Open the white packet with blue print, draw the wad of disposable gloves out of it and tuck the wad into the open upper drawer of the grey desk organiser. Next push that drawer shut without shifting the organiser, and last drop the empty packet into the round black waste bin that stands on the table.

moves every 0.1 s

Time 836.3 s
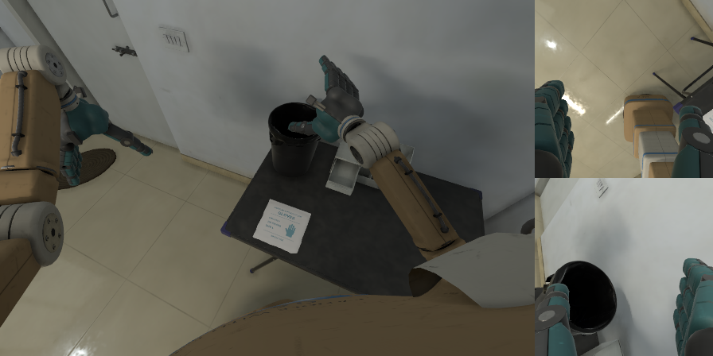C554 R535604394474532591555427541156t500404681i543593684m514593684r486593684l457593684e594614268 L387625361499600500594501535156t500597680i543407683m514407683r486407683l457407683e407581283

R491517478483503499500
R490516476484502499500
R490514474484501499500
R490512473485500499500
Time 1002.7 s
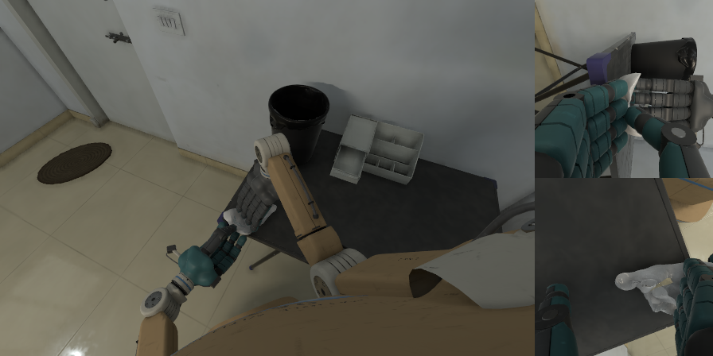C554 R503674352500600500419500441156t500404681i543593684m514593684r486593684l457593684e537619277 L469678326556517581510402514000t500514680i543495684m514495684r486495684l457495684e458622207

R500510499
R500509499
R501505499
Ri500500499
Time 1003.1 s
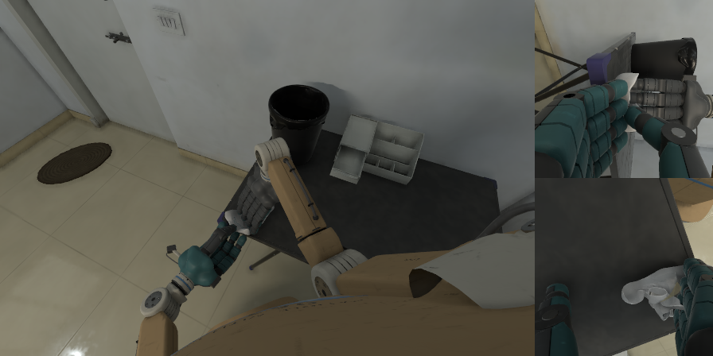C554 R503677352499600500419500441156t500404681i543594684m514594684r486594684l457594684e537619277 L469678326556518581510402514000t500514680i543495684m514495684r486495684l457495684e458622207

hold
R500499499
Rl500499500
hold
R500500499m500499500
R501500500
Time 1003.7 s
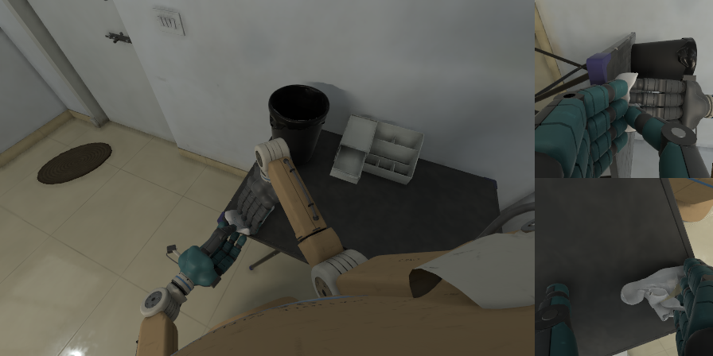C554 R503678352499600500419500441156t500404681i543593683m514593683r486593683l457593683e537619277 L469678326556517581510402514000t500514680i543495684m514495684r486495684l457495684e458622207

R502500500
R503500502
R506501505l500499500
R509500508
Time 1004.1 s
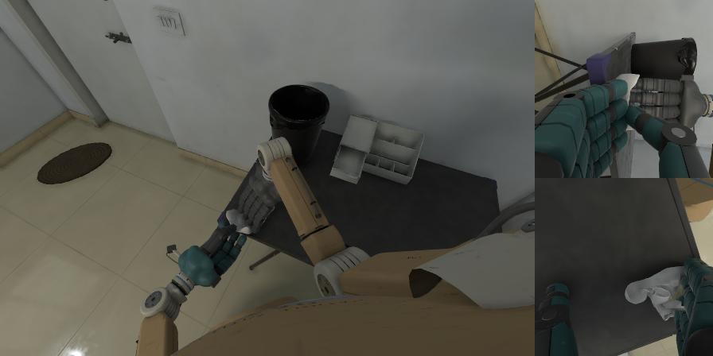C554 R505678354499600500419499441156t500404681i543594683m514594683r486594683l457594683e539619278 L470678326556517581510402514000t500514680i543495684m514495684r486495684l457495684e458622208

R511500509i500499500
R512500510
R512500511
R512500511m500497501l500497501
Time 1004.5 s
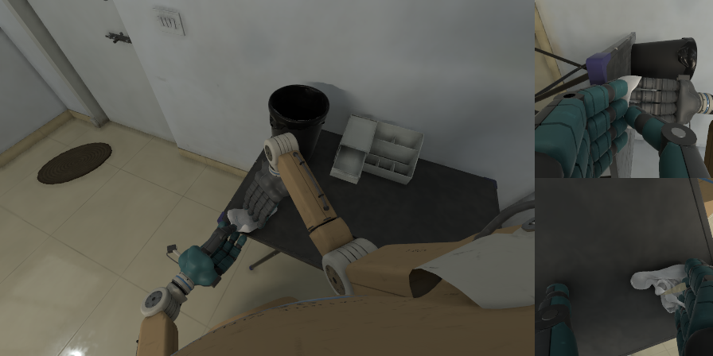C554 R509679358499600500419499441156t500404681i543595683m514595683r486595683l457595683e543619282 L470678326556518581510402514000t500514680i543495684m514495684r486495684l457495684e458622208

R512500510i500498501
R512500510r500498501
R512500510
R511500510i500498501m500497501r500498501l500499500
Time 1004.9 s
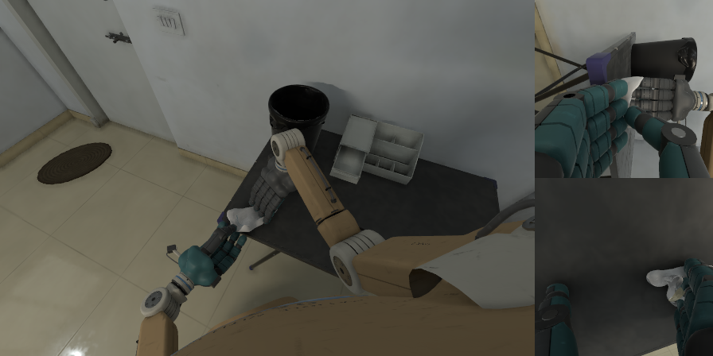C554 R514679362499600500419499441156t500404681i543594683m514594683r486594683l457594683e548618287 L470678326556518581510402514000t500514680i543495684m514495684r486495684l457495684e458622207

R511499510i500498501m500497501
R510499509r500498501l500499500
R506499505m500497502
R502499501i500499500
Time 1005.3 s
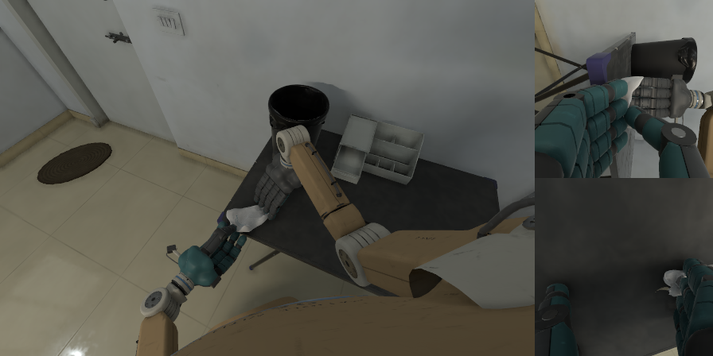C554 R518679366499600500419499441156t500404681i543593683m514593683r486593683l457593683e551617290 L469678326556518581510402514000t500514680i543495684m514495684r486495684l457495684e457622207

hold
Ri500501500r500499501
hold
Rm500498501r500500501
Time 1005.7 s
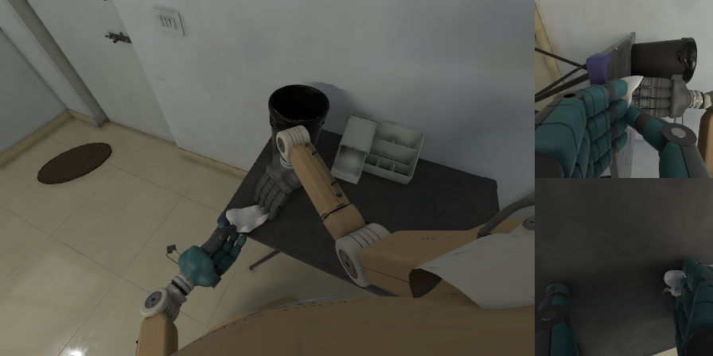C554 R518679366500600500419500441156t500404681i543593684m514593684r486593684l457593684e551617290 L469678326556518581510402514000t500514680i543495684m514495684r486495684l457495684e457622207

Rr500501500
hold
Rm500499501
Rm500500499
R500500499
R501502500
R502503501
R504502503
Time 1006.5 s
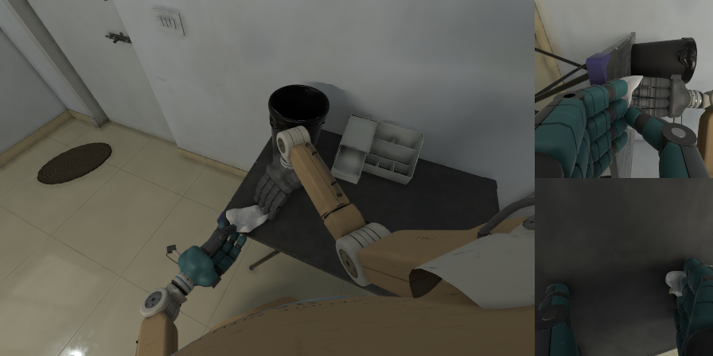C554 R518680366499600500419500441156t500404681i543594683m514594683r486594683l457594683e551617290 L469678326556517581510402514000t500514680i543495684m514495684r486495684l457495684e457622207

R507502506m500499501
R509502508i500499501
R511501508i500498501m500498501
R509501505
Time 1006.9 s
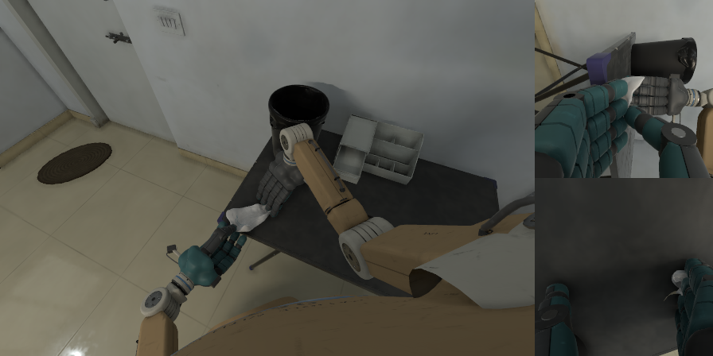C554 R520680369499600500419499441156t500403681i543595683m514595683r486595683l457595683e553616293 L469678326556517581510402514000t500514680i543495684m514495684r486495684l457495684e457622208

Rt500500499i500497501m500497501
Rm500497501
Rt500500499i500497501m500497501
R501502499500499499500i500497501m500497501
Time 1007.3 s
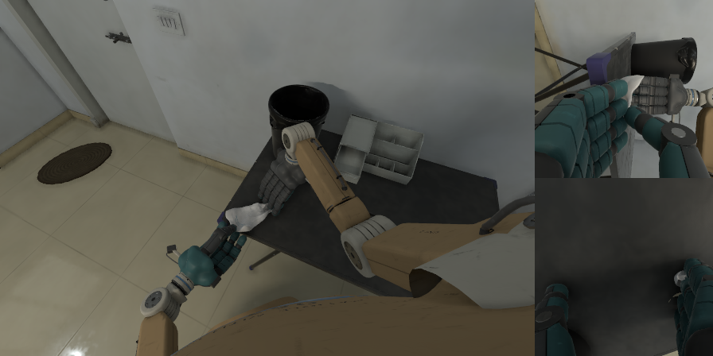C554 R522680370499600500419499441156t500403680i543594683m514594683r486594683l457594683e554615294 L469678326556518581510402514000t500514680i543495684m514495684r486495684l457495684e457622207

hold
R503500500i500496501m500496501
R506499502t500501501i500496502m500496502
R507495504501501499500t500507501i500494501m500494501r500495501l500495501
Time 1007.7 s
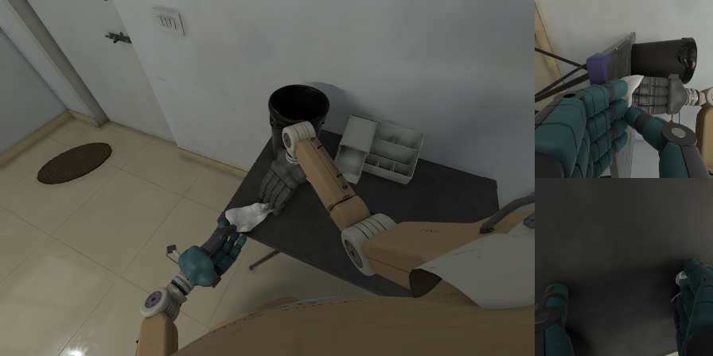C554 R523680371500600499419499441156t500403680i543593683m514593683r486593683l457593683e555615294 L469678326556517581510402514000t500514680i543495684m514495684r486495684l457495684e457622207

R504490501500503500500i500494500r500495500l500495500
R500484498499504500500m500495500r500495500l500495500
R497481495498505500500t500503501i500501500m500501500r500501500l500501500
R496482494498505501500t500510503i500497501m500497501r500497501l500497501
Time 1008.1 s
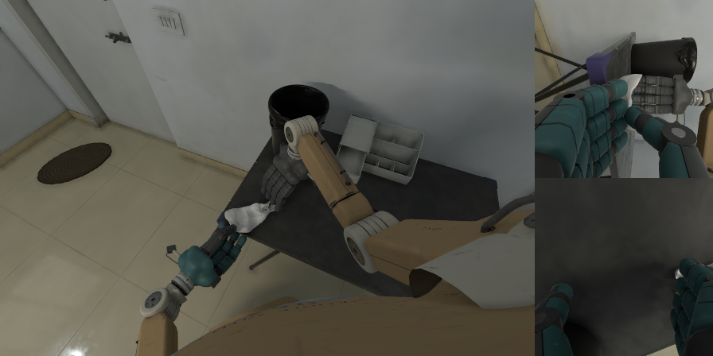C554 R523675370499600498416498446152t500410681i543588684m514588684r486588684l457588684e556615295 L469678326556517581510402514000t500514680i543495684m514495684r486495684l457495684e457622207

R497487495498505501500t500503500i500497500m500497500r500497500l500497500
R499490496497505501500t500507499i500490499m500490499r500490499l500490499
R499491497497506501500t500508498i500490499m500490499r500490499l500490499
R499492497497507501500t500508498i500490499m500490499r500490499l500490499
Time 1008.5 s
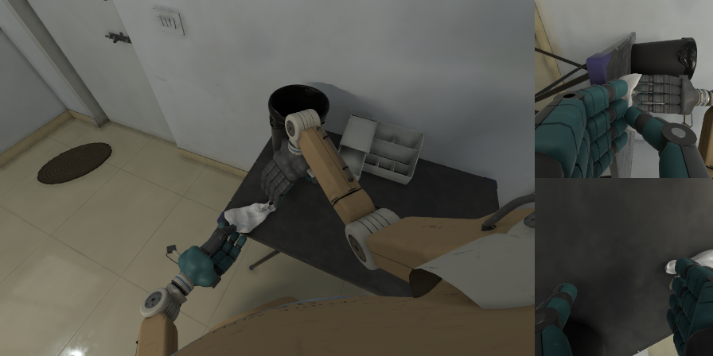C554 R522670369497600495412495453137t500417681i543580684m514580684r486580684l457580684e557614297 L469678326556518581510402514000t500514680i543495684m514495684r486495684l457495684e457622207

R499492496496508501500t500510499i500489500m500489500r500489500l500489500
R499492495495510501500t500511500i500488500m500488500r500488500l500488500
R499492495494512501500t500512500i500488500m500488500r500488500l500488500
R499493495494513502500t500504500i500499500m500499500r500499500l500499500
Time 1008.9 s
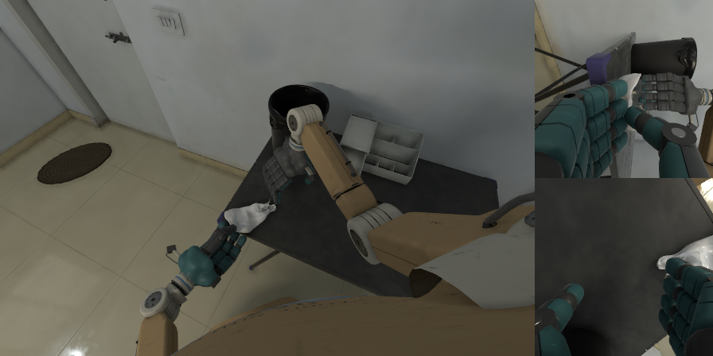C554 R522668368495599489406491467112t500428681i543567684m514567684r486567684l457567684e558613299 L469678326556517581510402514000t500514680i543495684m514495684r486495684l457495684e457622207

R499493495493515502500t500516501i500494501m500494501r500494501l500494501
R500493495493516502500t500502500i500496500m500496500r500496500l500496500
R500493495493516503500t500504500i500496500m500496500r500496500l500496500
R500494494493516503500t500505500
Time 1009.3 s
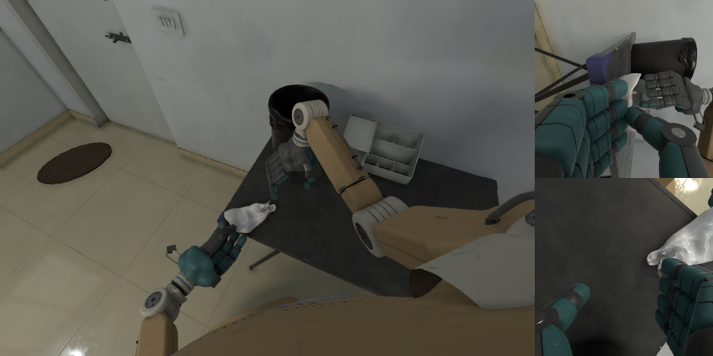C554 R522666366489598482402487488101t500436681i543562684m514562684r486562684l457562684e561611302 L469678325556517581510402514000t500514680i543495684m514495684r486495684l457495684e457622207

R500494495493514502500t500516499i500495500m500495500r500495500l500495500
R500495496494513502500t500501500i500499500m500499500r500499500l500499500
R500495496495512502500t500496500
R500496495495512502500t500493500
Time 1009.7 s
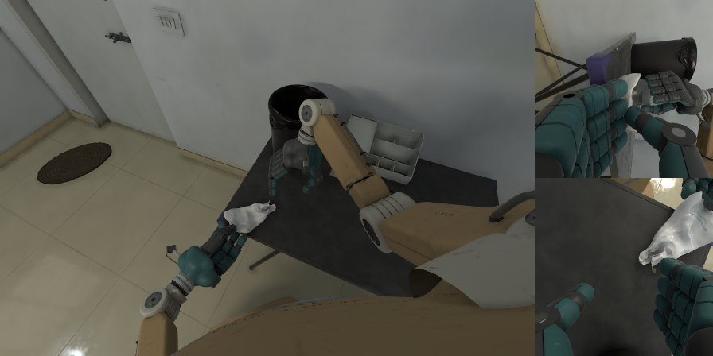C554 R522664364481595476402484513094t500441681i543560684m514560684r486560684l457560684e565610303 L469678325556518581510402514000t500514680i543495684m514495684r486495684l457495684e457622207

R500495495495512502500
R500495496494512502500
R500495496494512502500
R500496496495512502500
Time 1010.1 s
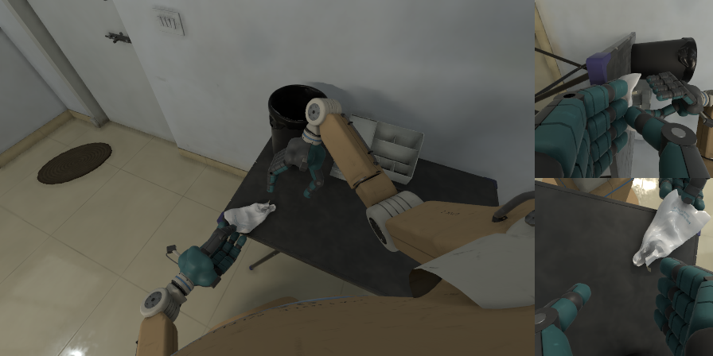C554 R522662363473592472407483532098t500437681i543560684m514560684r486560684l457560684e568609304 L469678325556518581510402514000t500514680i543495684m514495684r486495684l457495684e457622207

R500496495495512502500
R500495495495512502500
R500495496495512502500
R500495496495512502500
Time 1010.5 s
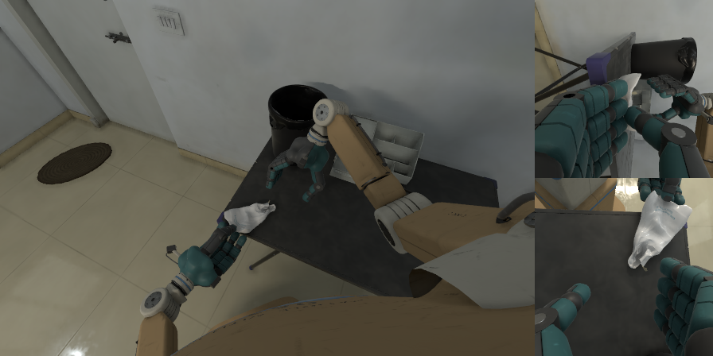C554 R522661361466589471415484550098t500437681i543561684m514561684r486561684l457561684e572609303 L469678325556517581510402514000t500514680i543495684m514495684r486495684l457495684e457622207

R500495496495512502500
R500495496495510502500
R500497497
hold
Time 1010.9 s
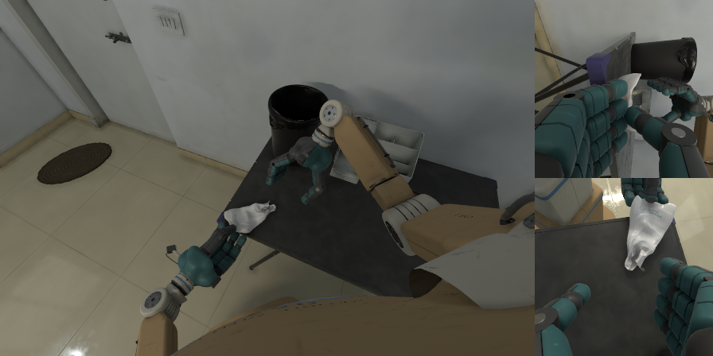C554 R522660360460587471423485562098t500437681i543561684m514561684r486561684l457561684e575608302 L469678325556517581510402514000t500514680i543495684m514495684r486495684l457495684e457622207

hold
hold
R496500498502499498500t500500499i500499500m500499500r500499500l500499500
R492501498503497496500t500504500i500496500m500496500r500496500l500496500
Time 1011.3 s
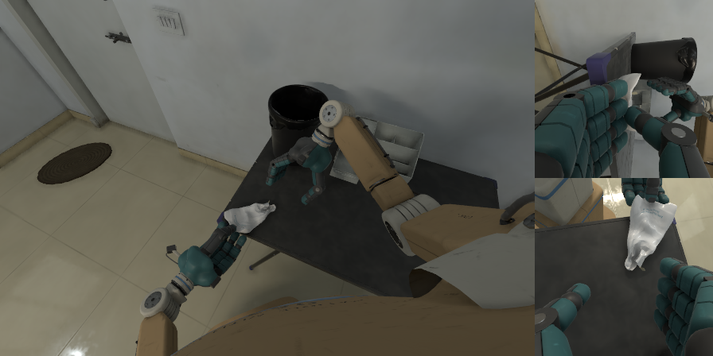C554 R521660360461587471423486562098t500436681i543560684m514560684r486560684l457560684e575609301 L469678325556518581510402514000t500514680i543495684m514495684r486495684l457495684e457622207

R490501497503496494500
R489501498504496494500t500505500i500496500m500496500r500496500l500496500
R490502498504496495500t500504500i500496500m500496500r500496500l500496500
R491502498504496495500t500504500i500496500m500496500r500496500l500496500
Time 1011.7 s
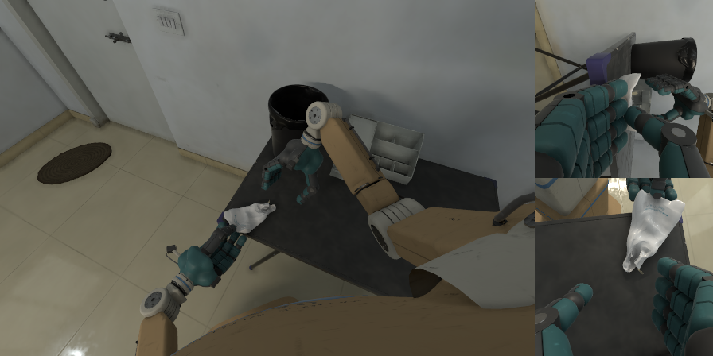C554 R518662360469591474419489557091t500440681i543557684m514557684r486557684l457557684e568611300 L469678325556518581510402514000t500514680i543495684m514495684r486495684l457495684e457622207

R491501498504496495500t500505500i500495500m500495500r500495500l500495500
R490501498504496495500i500495500m500495500r500495500l500495500
R490502497503496495500t500505500i500495500m500495500r500495500l500495500
R490502497503496494500t500505500i500495500m500495500r500495500l500495500
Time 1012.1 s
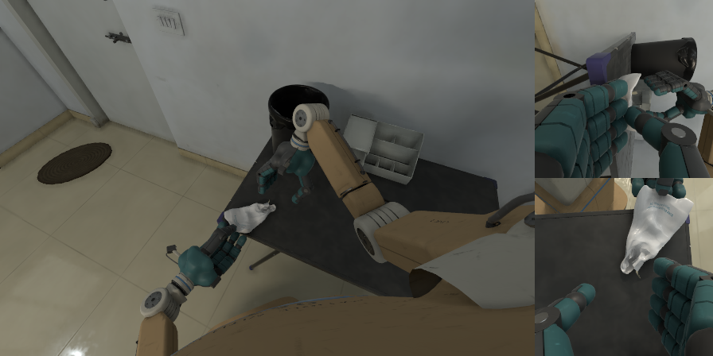C554 R514663359478595477414492551080t500444681i543551684m514551684r486551684l457551684e560612299 L469678326556518581510402514000t500514680i543495684m514495684r486495684l457495684e457622207

R491502498504496494500t500505500i500495500m500495500r500495500l500495500
R491501498504496495500t500505500i500495500m500495500r500495500l500495500
R491501498503497496500t500505500i500495500m500495500r500495500l500495500
R492501498503497496500t500505500i500495500m500495500r500495500l500495500
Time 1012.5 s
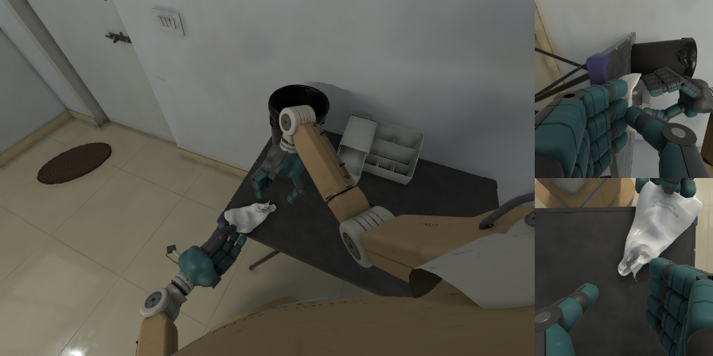C554 R510665359486597480411497546070t500449681i543545684m514545684r486545684l457545684e553613297 L469678326556518581510402514000t500514680i543495684m514495684r486495684l457495684e457622207

R493502498503498496500t500505500i500495500m500495500r500495500l500495500
R494503498502498497500t500505500i500494500m500494500r500494500l500494500
R494504498502498497500t500505500i500494500m500494500r500494500l500494500
R495504498t500505500i500494500m500494500r500494500l500494500
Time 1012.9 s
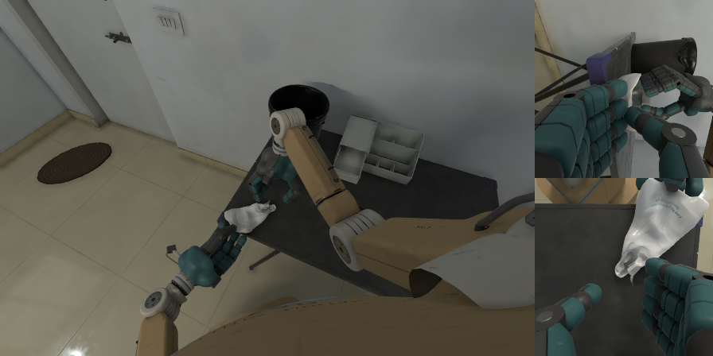C554 R508667359492598483409500542059t500454681i543539684m514539684r486539684l457539684e547614296 L469678326556518581510402514000t500514680i543495684m514495684r486495684l457495684e458622207

R496504498501499499500t500505500i500494500m500494500r500494500l500494500
R497505498501499499500t500505500i500494500m500494500r500494500l500494500
R497506498t500505500i500494500m500494500r500494500l500494500
R498506499t500506500i500494500m500494500r500494500l500494500
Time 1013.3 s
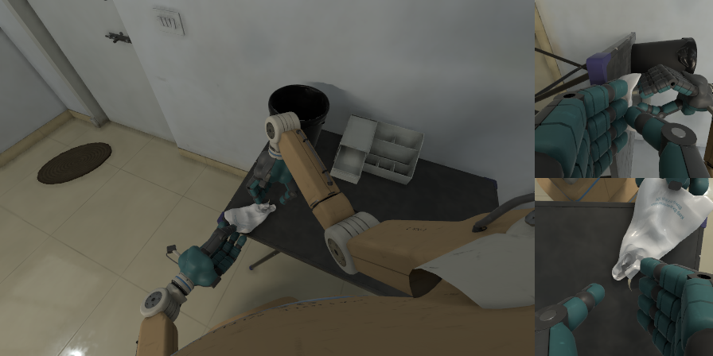C554 R506670359494598484409501541048t500458681i543532684m514532684r486532684l457532684e545614295 L469678326556517581510402514000t500514680i543495684m514495684r486495684l457495684e458622207

R498505499t500506500i500494500m500494500r500494500l500494500
R497504499t500506500i500494500m500494500r500494500l500494500
R497505498t500506500i500494500m500494500r500494500l500494500
R498505499t500506500i500494500m500494500r500494500l500494500
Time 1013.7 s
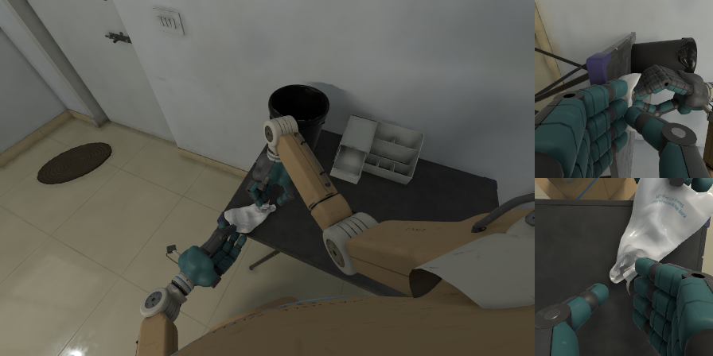C554 R505673359494598484409501541035t500464681i543525684m514525684r486525684l457525684e544614294 L469678326556517581510402514000t500514680i543495684m514495684r486495684l457495684e458622207

R498505499t500506500i500494500m500494500r500494500l500494500
R498505499t500506500i500494500m500494500r500494500l500494500
R498505498t500506500i500494500m500494500r500494500l500494500
R498504498t500506500i500494500m500494500r500494500l500494500
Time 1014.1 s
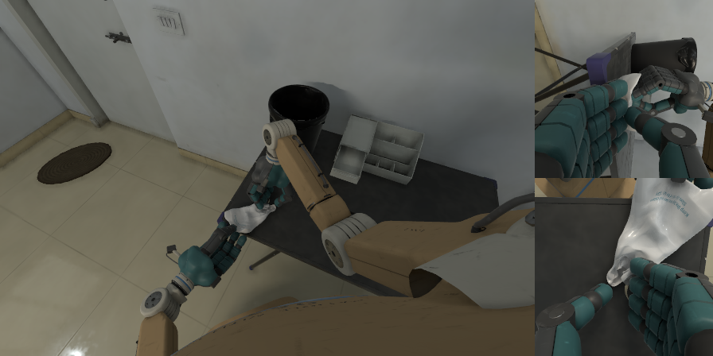C554 R504676358494598484409501541022t500470681i543518684m514518684r486518684l457518684e544614294 L469678326556518581510402514000t500514680i543495684m514495684r486495684l457495684e458622207

R499502499t500506500i500494500m500494500r500494500l500494500
Rt500506500i500494500m500494500r500494500l500494500
Rt500506500i500494500m500494500r500494500l500494500
Rt500506500i500494500m500494500r500494500l500494500
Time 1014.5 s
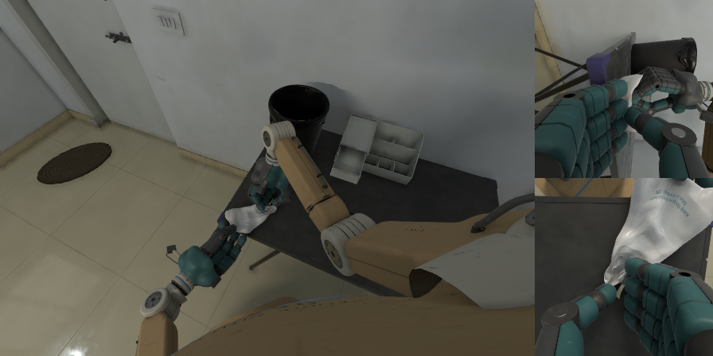C554 R504677358493598484409501541009t500476681i543511684m514511684r486511684l457511684e544614294 L469678326556517581510402514000t500514680i543495684m514495684r486495684l457495684e458622207

Rt500506500i500494500m500494500r500494500l500494500
Rt500506500i500494500m500494500r500494500l500494500
Rt500506500
Rt500506499
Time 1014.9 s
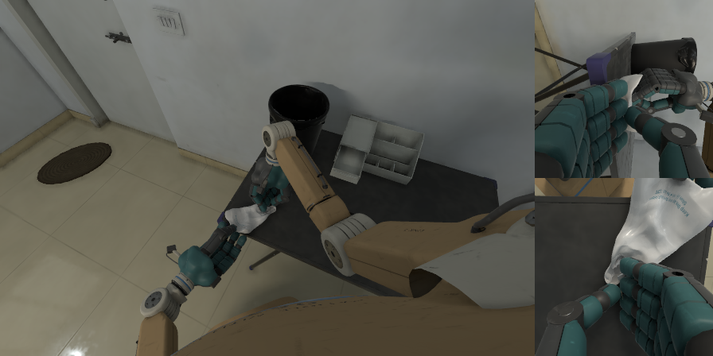C554 R504677358493598484409501541000t500482681i543504684m514504684r486504684l457504684e544614294 L469678326556517581510402514000t500514680i543495684m514495684r486495684l457495684e458622207

Rt500506499
Rt500506499
hold
Rt500506500
Ri500499499m500499499r500499499l500499499
Rt500506499
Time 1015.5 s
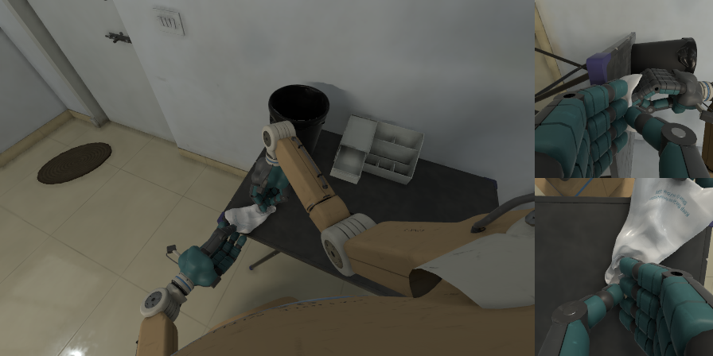C554 R504677358493598484409501541000t500487682i543505684m514505684r486505684l457505684e544614294 L469678326556517581510402514000t500514680i543495684m514495684r486495684l457495684e458622207

Rt500503499
Rt500513494i500494497m500494497r500494497l500494497
Rt500522488i500490495m500490495r500490495l500490495
Rt500528484i500487494m500487494r500487494l500487494
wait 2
Rt500525486
hold
R500497499
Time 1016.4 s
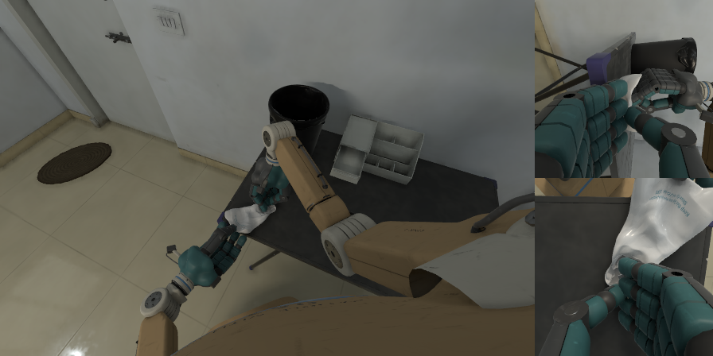C554 R504677358493598484409501541000t500490680i543503683m514503683r486503683l457503683e544614294 L469678326556517581510402514000t500514680i543495684m514495684r486495684l457495684e458622207

R501496500
R504493502
R507491505
R508489506
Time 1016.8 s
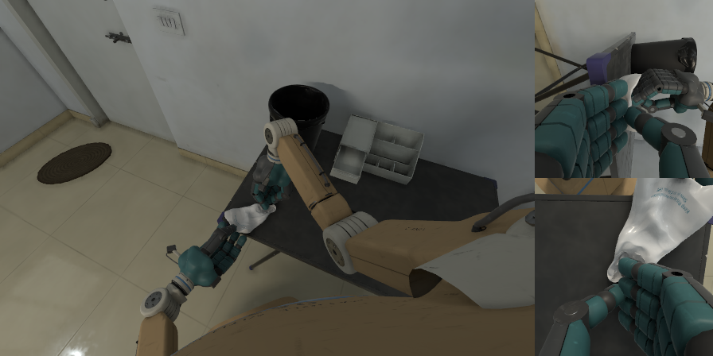C554 R506675360494599484409501541000t500490680i543503683m514503683r486503683l457503683e545614295 L469678326556517581510402514000t500514680i543495684m514495684r486495684l457495684e458622207

R508489506
R506491504
R502495501
hold
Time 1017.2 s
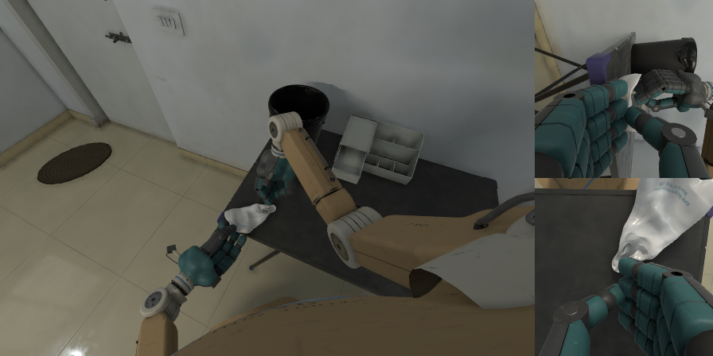C554 R508672362493598484409501541000t500490680i543503683m514503683r486503683l457503683e547613297 L469678326556517581510402514000t500514680i543495684m514495684r486495684l457495684e458622207

hold
Rt500499500i500503500m500504500r500504500l500503500
Ri500504500m500505500r500505500l500504500
R502498501t500525486i500488495m500489495r500489495l500488495
R503498502i500486494
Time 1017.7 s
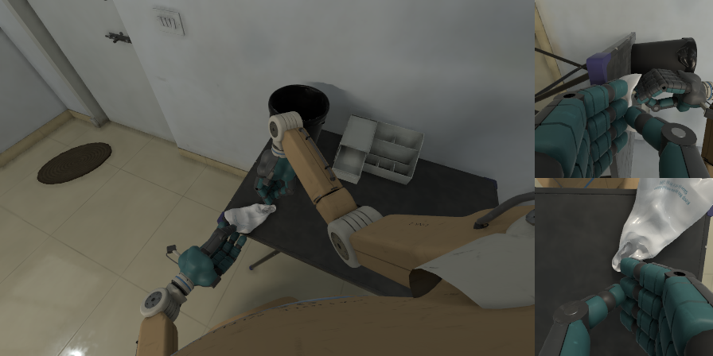C554 R509672362493598484409501541000t500491679i543504683m514504683r486504683l457504683e547613298 L469678326556517581510402514000t500514680i543495684m514495684r486495684l457495684e458622207

R504498503m500487495r500487495
R505498503t500504498i500501499m500502499r500502499l500501499
R505498503t500501500i500502500m500504500r500504500l500503500
R504498502t500501499l500501499
